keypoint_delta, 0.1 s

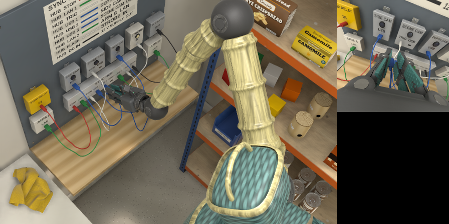R -66 1369 1014, -68 44 58, 65 0 76, 16. Base. Camera 1696, 9 82 56, 99 -11 0

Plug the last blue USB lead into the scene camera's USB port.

R493495539519501522500501496 B500500500
